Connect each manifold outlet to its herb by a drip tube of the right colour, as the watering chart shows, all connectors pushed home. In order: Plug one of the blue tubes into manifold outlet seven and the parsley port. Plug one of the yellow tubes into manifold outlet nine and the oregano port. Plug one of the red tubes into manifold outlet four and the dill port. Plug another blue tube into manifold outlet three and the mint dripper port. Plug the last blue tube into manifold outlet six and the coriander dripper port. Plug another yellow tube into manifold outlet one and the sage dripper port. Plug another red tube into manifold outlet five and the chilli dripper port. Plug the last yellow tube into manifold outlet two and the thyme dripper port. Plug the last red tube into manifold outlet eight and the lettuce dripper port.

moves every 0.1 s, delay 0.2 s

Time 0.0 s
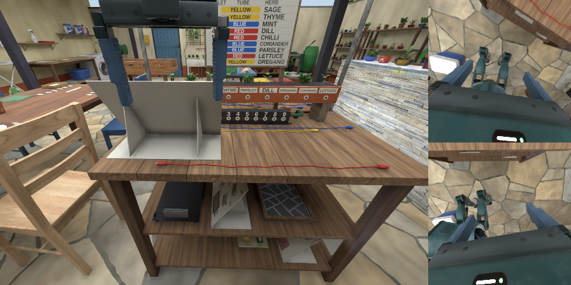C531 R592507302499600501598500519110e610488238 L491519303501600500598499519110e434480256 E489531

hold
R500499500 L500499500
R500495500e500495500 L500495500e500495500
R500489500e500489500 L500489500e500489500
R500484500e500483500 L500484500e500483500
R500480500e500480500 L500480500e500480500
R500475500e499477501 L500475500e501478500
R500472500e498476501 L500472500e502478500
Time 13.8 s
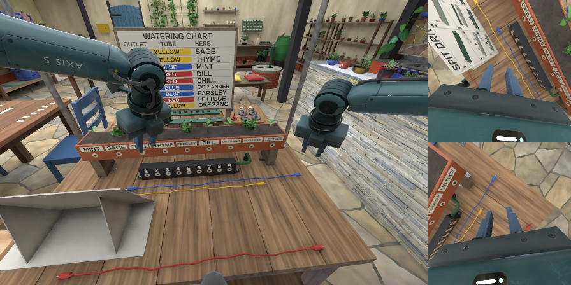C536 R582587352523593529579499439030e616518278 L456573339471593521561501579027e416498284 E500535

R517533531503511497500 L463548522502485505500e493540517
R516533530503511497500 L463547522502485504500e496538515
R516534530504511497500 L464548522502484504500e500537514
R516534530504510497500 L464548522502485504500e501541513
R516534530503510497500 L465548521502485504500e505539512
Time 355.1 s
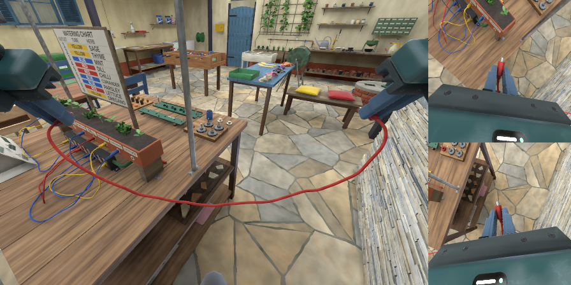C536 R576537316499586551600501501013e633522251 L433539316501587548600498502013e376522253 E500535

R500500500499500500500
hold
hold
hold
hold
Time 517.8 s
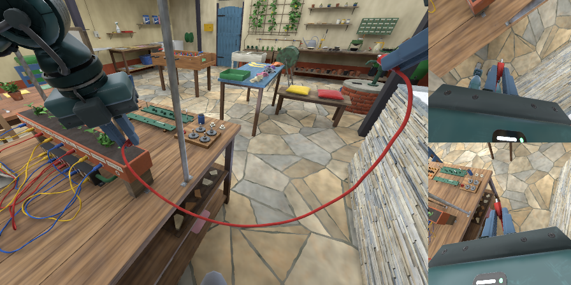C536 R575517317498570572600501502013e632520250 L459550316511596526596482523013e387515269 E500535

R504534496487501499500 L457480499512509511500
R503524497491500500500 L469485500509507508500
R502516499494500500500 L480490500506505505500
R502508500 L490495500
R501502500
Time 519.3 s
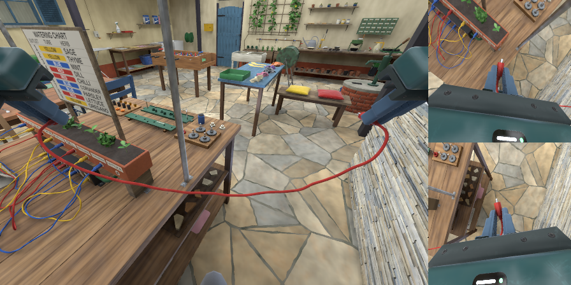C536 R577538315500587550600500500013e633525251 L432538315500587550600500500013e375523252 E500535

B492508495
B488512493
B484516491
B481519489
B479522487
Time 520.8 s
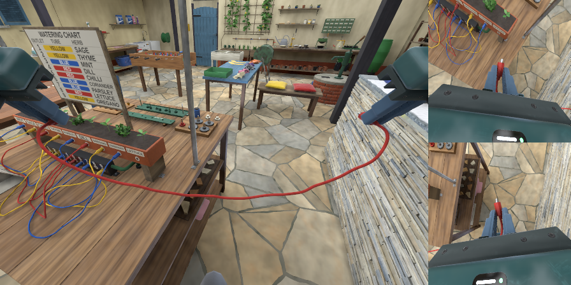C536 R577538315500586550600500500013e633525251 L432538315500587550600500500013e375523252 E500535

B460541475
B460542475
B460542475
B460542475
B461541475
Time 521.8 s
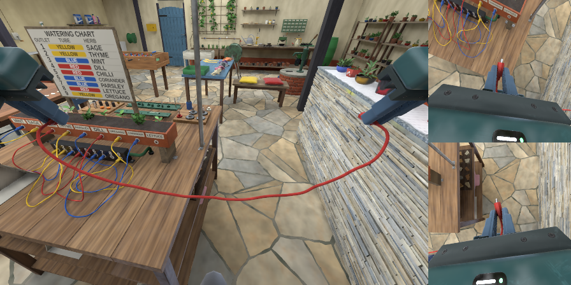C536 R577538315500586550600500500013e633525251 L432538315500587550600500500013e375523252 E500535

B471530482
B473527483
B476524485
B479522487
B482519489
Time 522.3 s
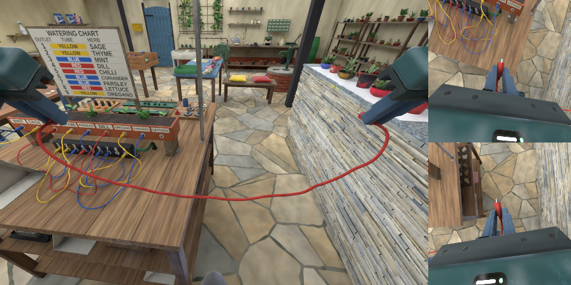C536 R577538315500586550600500500013e634525251 L432538315500587550600500500013e376523252 E500535

B485516490
B488512492
B491508495
B495505497
hold
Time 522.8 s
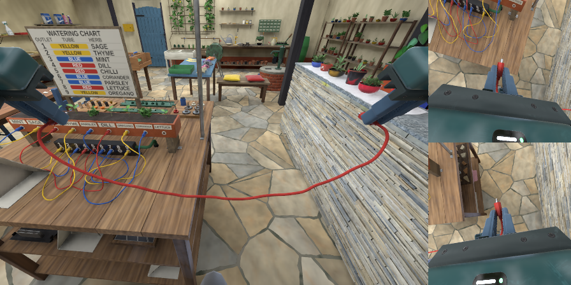C536 R577538315500586550600500500013e633525251 L432538315500587550600500500013e376523252 E500535

B502503500
B504507502
B507513503
B510518504
B512522505
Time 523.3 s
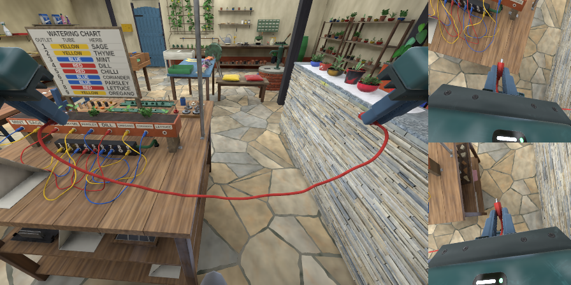C536 R577538315500586550600500500013e633525251 L432538315500587550600500500013e375523252 E500535

B514526506
B516529506
B518532507
B520535508
B521537508
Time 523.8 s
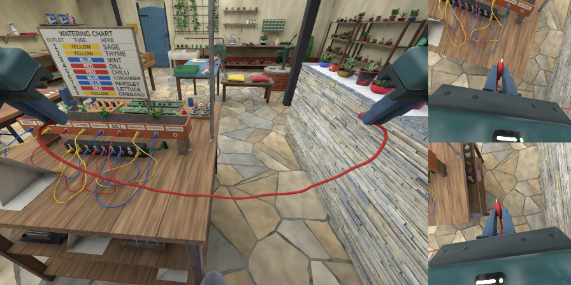C536 R577538315500586550600500500013e633525251 L432538315500587550600500500013e375523252 E500535

B522539508
B522539509
B522539509
B521539508
B521538508
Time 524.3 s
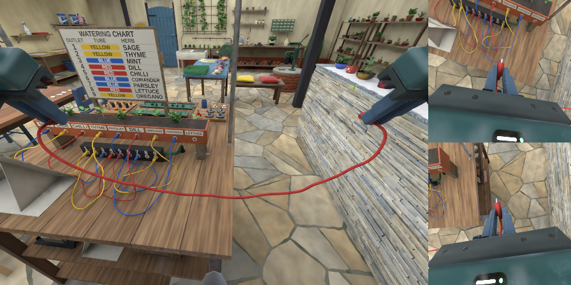C536 R577538315500587550600500500013e633525251 L432538315500587550600500500013e375523252 E500535

B520536508
B519534508
B517531507
B516528506
B514524505
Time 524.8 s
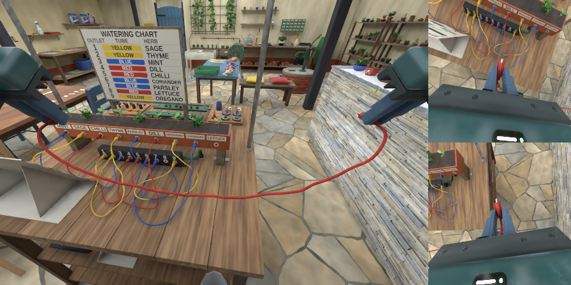C536 R577538315500587550600500500013e633525251 L432538315500587550600500500013e376523252 E500535

B511520504
B508515503
B506510503
B503505502
hold
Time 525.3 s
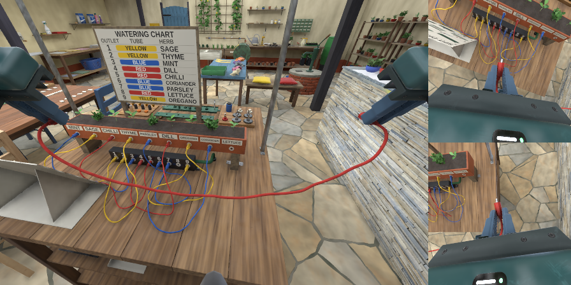C536 R577538315500587550600500500013e633525251 L432538315500587550600500500013e376523252 E500535

hold
hold
hold
hold
R500501504 L501501507
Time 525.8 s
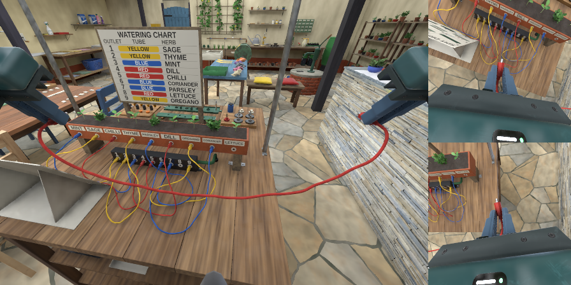C536 R577538315500586550600500500013e633525251 L432538315500587550600500500013e375523252 E500535

R499502510500501500500 L504502516500501500500
R498504519500503500500 L507504529500503500500
R498506526500504500500 L509506541500504500500
R498507533501504500500 L511508552501504500500
R497508537501505500500 L513508560501505500500e520490533
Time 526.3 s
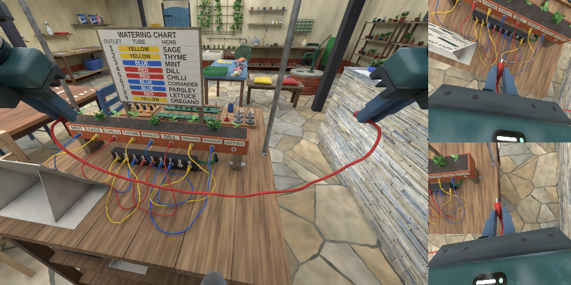C536 R577539320501587550600500499013e632524254 L434539322501587550600500498013e377522256 E500535

R497508539501505500500 L514508563501506500500e524490535
R497508540501505500500 L514508563501505500500
R496510539501505499500 L514510561501505500500
R493511537501505499500e484494523 L514513557501505500500
R486517533501504500500e483495523 L514520545501504500500
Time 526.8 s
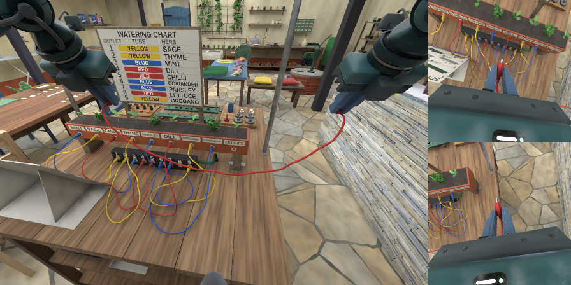C536 R576543338505586550599500490013e626521265 L440543351505587549599500490013e388518273 E500535

R478523528501503500500e482499524 L514527532501503500500
R468532522e480503526 L513536515501502500500
R461537518e477504527 L512544502501501500500
R456541515 L512549494
R454542514 L512551491
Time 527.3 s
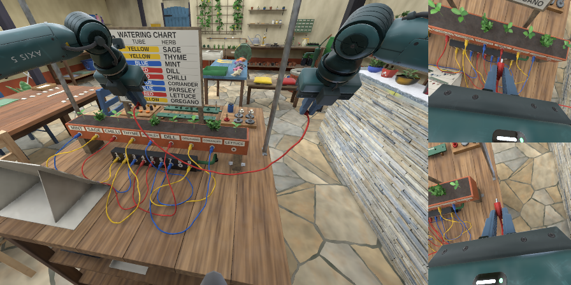C536 R567553355509586551599499483013e617520278 L448555372508587549599500484013e399521286 E500535

R454543514 L512551490
R454543515 L512552490
R455543515e462515527 L512551490e501515504
R455543514e460516524 L512551490500501500500
R460540514e462518520 L512550494
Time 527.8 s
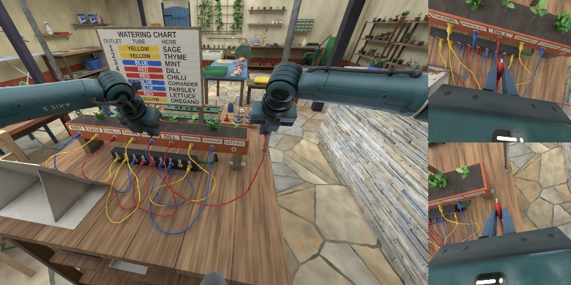C536 R543575363509586550599499483013e601526294 L454581368508586550599500484013e397531288 E500535

R466537513e466520516 L511549498
R476532513e474519511 L509546506
R486528513e481515507 L507543511
R495524513 L505541517
R500521512 L504540521
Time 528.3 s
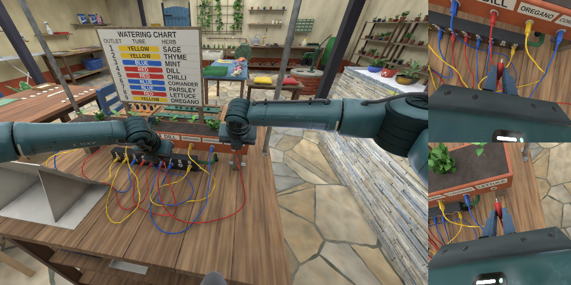C536 R524596370509586550599499483013e582535304 L460607367508586550599500483013e401540292 E500535

R502520512 L504540523
R502519512 L504539522
R502518510 L503535520
R502515509 L502529517
R501511506 L502521512
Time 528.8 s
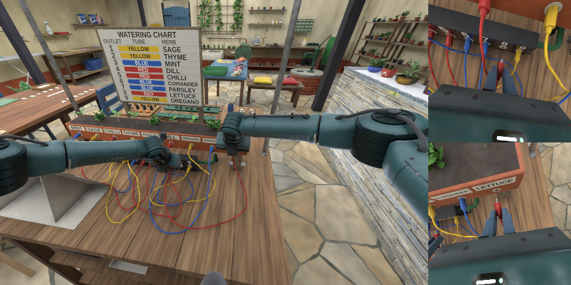C536 R523607377509586551599500483013e577543305 L462628377508586550599500483013e411552298 E500535

R501507504 L502513508
L500506504
hold
hold
L500500500
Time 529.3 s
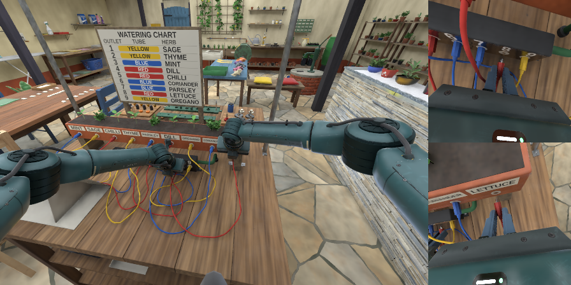C536 R524613380509586551599499483013e575546306 L463638383508586550599500483013e419559301 E500535

hold
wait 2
L501499505499500499500
L503499510
L503499510
L503499508500499500500
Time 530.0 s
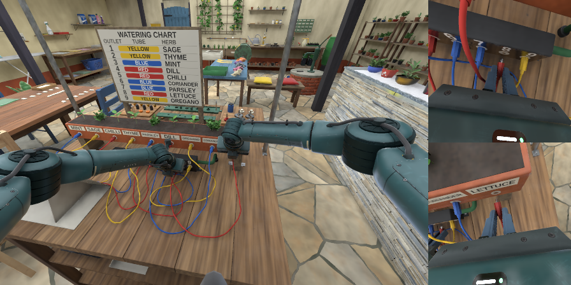C536 R524612380509586551599500483013e575546306 L463638384509586550599500483013e420560301 E500535

L501499508
L502500511
L502500514
L502501517
L503501519
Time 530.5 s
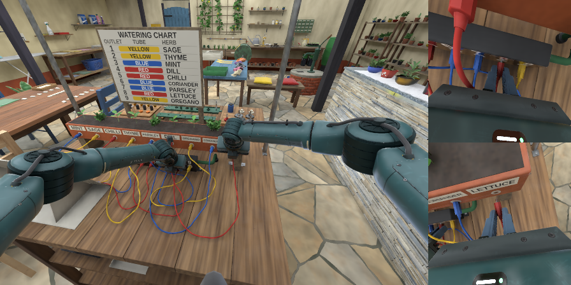C536 R524612380509586551599500483013e575546306 L464638388509587548599499484013e425561303 E500535

L503500521
L503500522
hold
L502500520
L502500518
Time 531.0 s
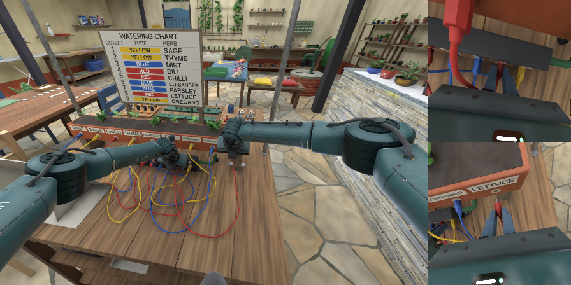C535 R524612381509585551599500483013e575546307 L465638391508589545599499484013e429563305 E500535

L502500513
L501500508
L501500506
R500501502 L501499504
L501499504
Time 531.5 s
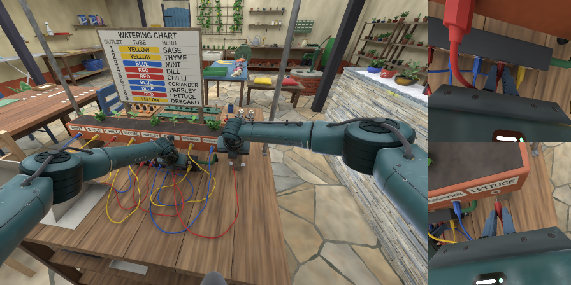C536 R524612380509586551599500483013e575546306 L464638389508588546599499484013e427562303 E500535

hold
hold
L500500500500500500500
hold
hold
hold
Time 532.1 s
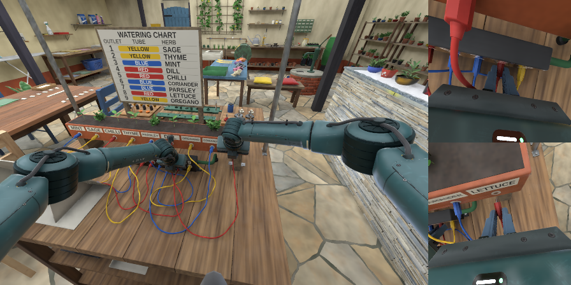C536 R524612380509586551599500483013e575546306 L464638389508588548599499484013e426561302 E500535

R501500503500501501500 L500500500500500500512
R501500507501501501500
R501500509
R501500508
R501500508
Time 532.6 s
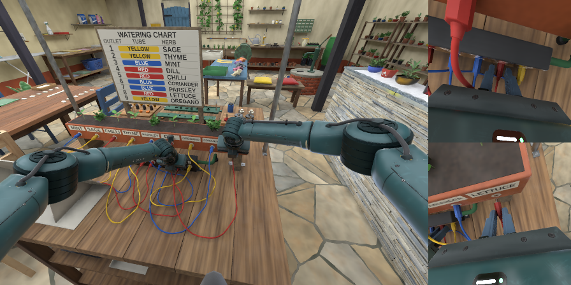C536 R524613382509585551598501483013e574547306 L464638389508588548599499484025e426561302 E500535

R502500509
R502500513
R503500517
R503500520
R504500523
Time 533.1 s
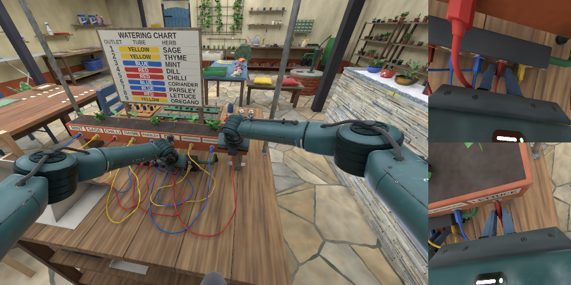C535 R525613385509587549598500482013e572548307 L464638389508587548599499484025e426561303 E500535

R505499523
hold
R504498520 L500504503
R503498517
R502498512
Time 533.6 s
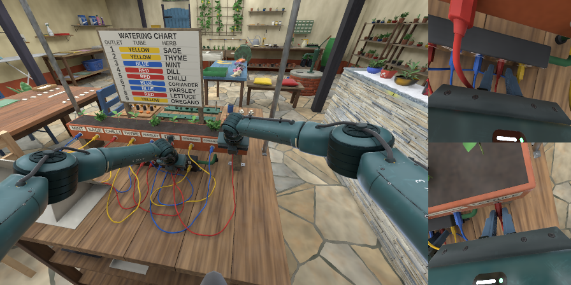C535 R525613387509588547598500482013e569549308 L464638389508587548599499484025e426562304 E500535

R501498506
R501498503
R500498502
R500498501
hold
